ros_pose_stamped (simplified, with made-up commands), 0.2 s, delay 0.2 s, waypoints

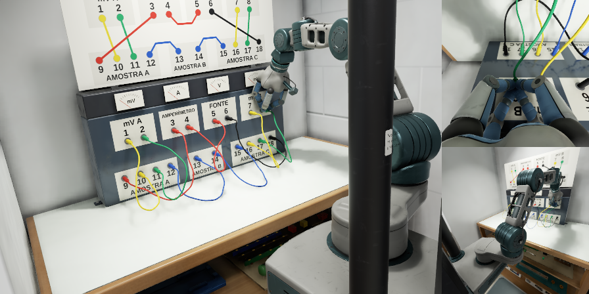R 669 -246 204, 55 -1 -84, 60 70 38, 2, tips 0 -13 157, 13 0 157, 0 8 155, -9 0 155. Base. Camera -340 549 441, 83 -49 -28, -53 -84 -10
pose: {position: {x: 0.6687, y: -0.2462, z: 0.2036}, orientation: {x: 0.372, y: 0.883, z: 0.106, w: 0.265}}
gripper: {position: 0.0021}
thumb: {thumb_x: 0.0000, thumb_y: -0.0126, thumb_z: 0.1569}
index: {index_x: 0.0127, index_y: 0.0000, index_z: 0.1570}
middle: {middle_x: 0.0000, middle_y: 0.0085, middle_z: 0.1551}
ring: {ring_x: -0.0086, ring_y: 0.0000, ring_z: 0.1555}
base: {forward: 0.0000, left: 0.0000, turn_left: 0.000}

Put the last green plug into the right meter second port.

pose: {position: {x: 0.6672, y: -0.2468, z: 0.2041}, orientation: {x: 0.374, y: 0.883, z: 0.105, w: 0.263}}
gripper: {position: 0.0000}
thumb: {thumb_x: 0.0000, thumb_y: -0.0096, thumb_z: 0.1534}
index: {index_x: 0.0052, index_y: 0.0000, index_z: 0.1510}
middle: {middle_x: 0.0000, middle_y: 0.0050, middle_z: 0.1511}
ring: {ring_x: -0.0051, ring_y: 0.0000, ring_z: 0.1515}
